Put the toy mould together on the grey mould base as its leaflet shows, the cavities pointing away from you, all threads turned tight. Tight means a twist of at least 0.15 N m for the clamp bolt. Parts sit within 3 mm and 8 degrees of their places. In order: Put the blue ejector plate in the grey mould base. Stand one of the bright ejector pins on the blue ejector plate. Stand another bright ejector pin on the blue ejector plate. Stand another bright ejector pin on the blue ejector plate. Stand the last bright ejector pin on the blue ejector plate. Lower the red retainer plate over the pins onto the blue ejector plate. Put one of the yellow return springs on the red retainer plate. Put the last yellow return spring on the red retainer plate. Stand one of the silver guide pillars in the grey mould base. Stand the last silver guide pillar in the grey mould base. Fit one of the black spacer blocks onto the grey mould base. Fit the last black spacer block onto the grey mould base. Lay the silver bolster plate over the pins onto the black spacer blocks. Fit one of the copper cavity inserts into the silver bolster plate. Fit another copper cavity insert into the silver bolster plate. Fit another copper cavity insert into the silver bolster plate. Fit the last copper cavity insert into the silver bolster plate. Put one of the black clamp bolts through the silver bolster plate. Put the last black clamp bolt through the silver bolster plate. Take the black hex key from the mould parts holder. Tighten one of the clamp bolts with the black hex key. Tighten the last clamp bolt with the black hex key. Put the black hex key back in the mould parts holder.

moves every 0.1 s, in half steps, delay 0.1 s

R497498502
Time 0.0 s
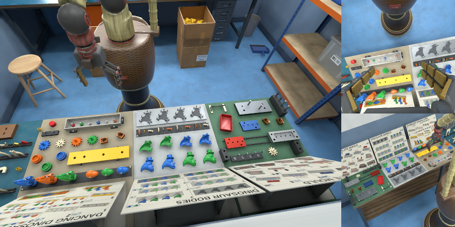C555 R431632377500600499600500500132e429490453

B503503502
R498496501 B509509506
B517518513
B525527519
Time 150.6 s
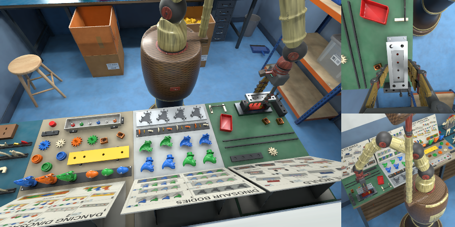C555 R626668399500600500485500599057e567518431

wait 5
R498502501
R498508501
R498512501
R498510501500500500500
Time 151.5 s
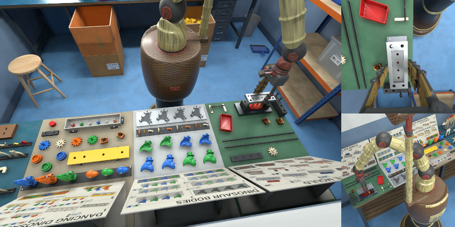C555 R626670399500600500485500599057e568519430

R497510502
R497508502
hold
hold
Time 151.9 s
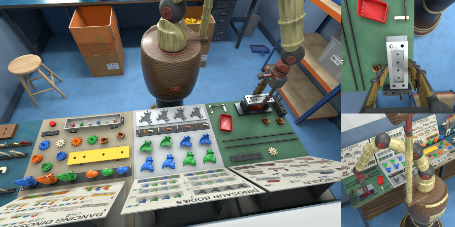C555 R626673399500600500485500599057e569521430

hold
R497496500
R497498500
R498510501
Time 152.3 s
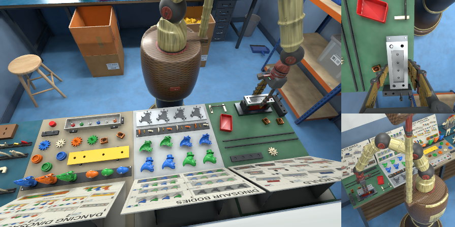C555 R626673399500600500485500599057e569521429

R497522502
R497524502
R497514502
R498502501
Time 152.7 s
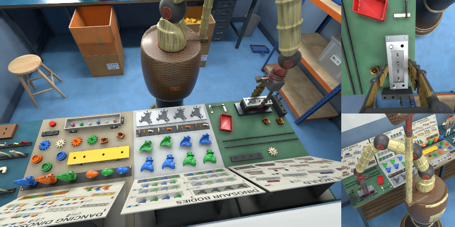C555 R626678399500600500485500599057e571524428

R497498502
hold
hold
R497500502500500500510
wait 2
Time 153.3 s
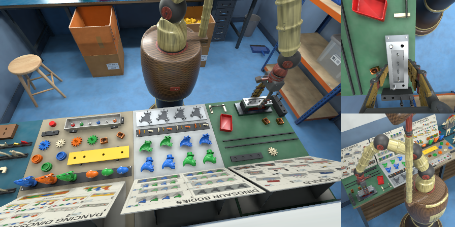C555 R626678399500600500485500599057e571524428

hold
hold
hold
R498484501
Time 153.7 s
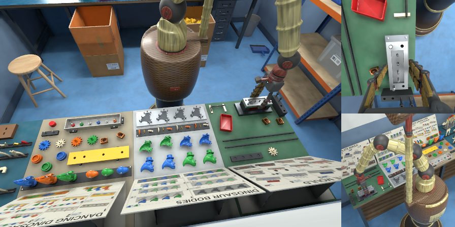C555 R626679399500600500485500599068e571524428

R498462501
R506446495500520500500
R516448488500554500500
R526464481500584500500
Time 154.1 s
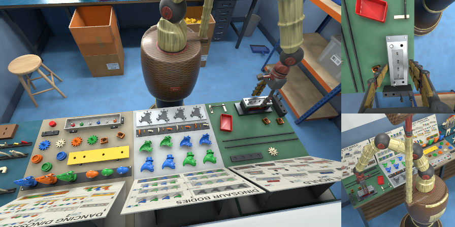C555 R627670398500600501502499600068e569520429

R532478476498598501500
R534490475498602501500
R534496475498602501500
R532498476499602498500
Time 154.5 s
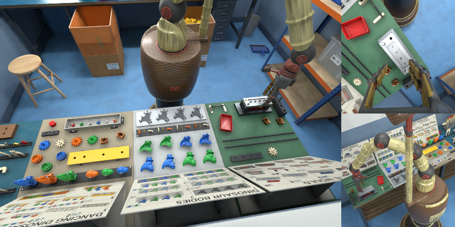C555 R634668393500600500560500580068e571522427

R530498477499602498500
R532498476499604498480
R534500475498604501500
R532504476498604501500
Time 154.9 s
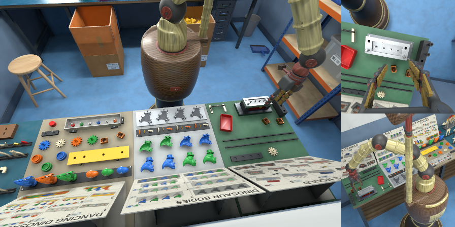C555 R641668388500600500598500519068e575527424

R534504475497602500500
R532502476499602498500
R532504476499602498500
R532508476499604498500
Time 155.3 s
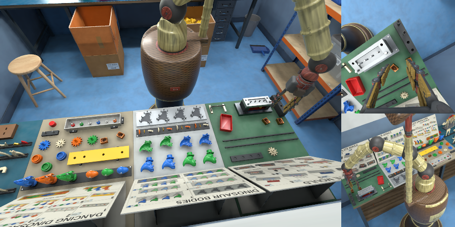C555 R648670382500600500585501448048e579533421

R534512475497604500500
R530524477497598500500
R527538480499590498500
R519546486499566498500
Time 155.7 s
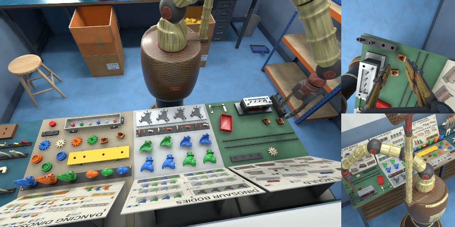C555 R655674377499600500530500405048e584541418

R508544494499532498500
R498530501
R495512504499500498500
hold
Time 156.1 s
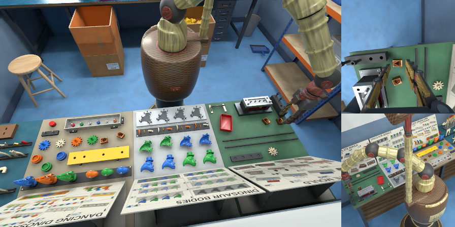C555 R657683376500600500509500400048e586546417

hold
hold
hold
hold
hold
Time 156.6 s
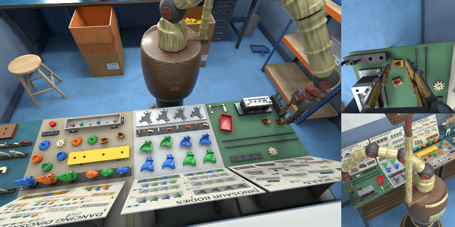C555 R657683376500600500509500400048e586546417

R497514502
R497530502500498500500
R497538502
R501526502
R497512502
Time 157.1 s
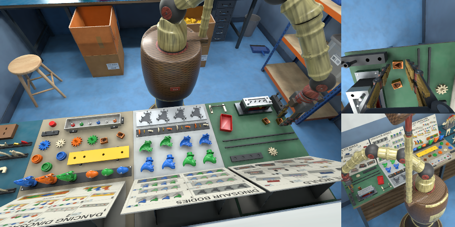C555 R657689376500600500510500400048e588551416

hold
R497496502
R498496501500500500475
hold
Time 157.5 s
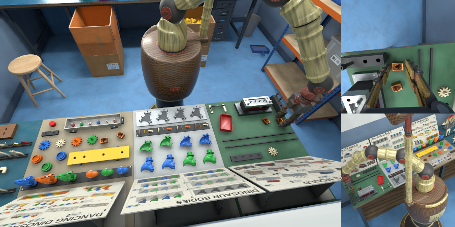C555 R657691376500600500510500400048e588552416

hold
hold
Re509504496
hold
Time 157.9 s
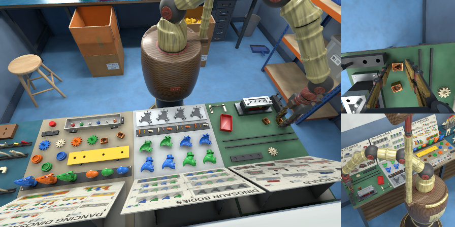C555 R657691376500600500510500400043e588552416

hold
hold
hold
hold
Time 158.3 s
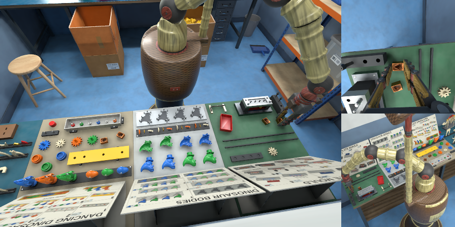C555 R657691376500600500510500400034e589551416

hold
hold
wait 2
R498472501
R498444501500498500500
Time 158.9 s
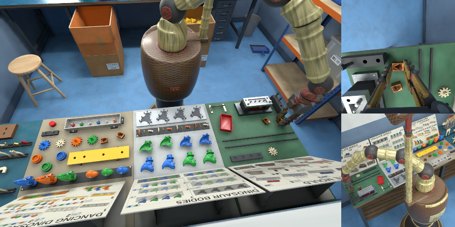C555 R657691376500600500510500400033e588551416

R498410504499490498500
R490396510500476500500
R485402516500444500500
R476424525501414502500
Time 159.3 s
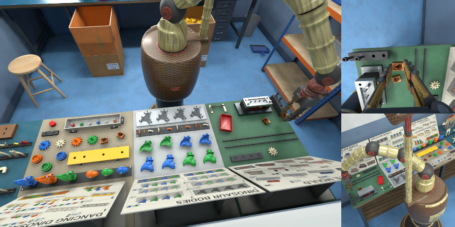C555 R656671377501600499529499404033e583537419

R473450530502398503500
R474462529501396502500
R474472529501396502500
R474476529501396502500
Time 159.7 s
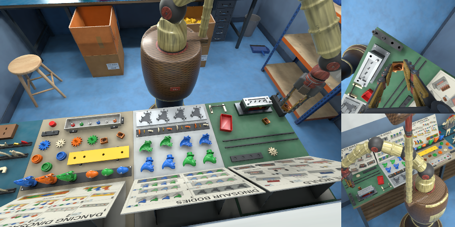C555 R651664382500600499580500440033e578528424

R473480530501394502500
R471482529500394500500
R471482529500396500500
R473482527500396500500
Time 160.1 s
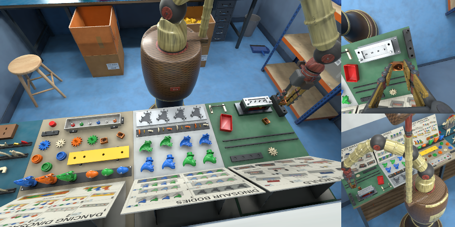C555 R646661388500600499599500512033e574523427

R473484530501396502500
R473486530501396502500
R474484529500396500500
R474484529500396500500
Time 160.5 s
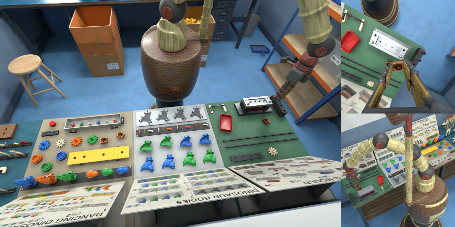C555 R641658395501600499558501581033e570518431

R473484527500398500500
R475486526500406500500
R480488520500426500500
R488488514500450500500
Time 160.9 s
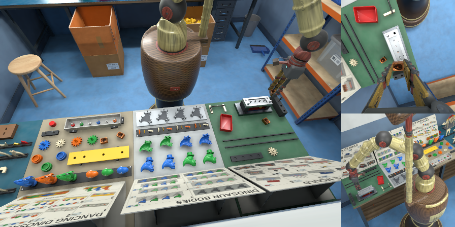C555 R636656399502600499502501600033e567514434

R493492508502474499500
hold
hold
hold
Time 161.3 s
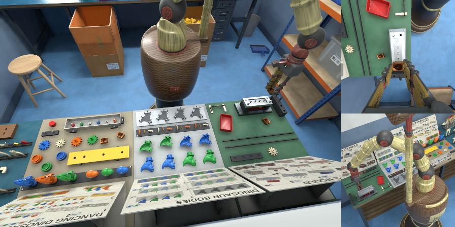C555 R635655400502600499485501599033e566513434

R497496502
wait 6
R497514502
R497534502
R497550502498500501500
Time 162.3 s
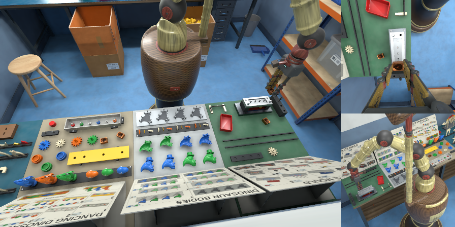C555 R635658400502600499485501599033e567515433

R498550501
R498542501
R497532502
R497520502
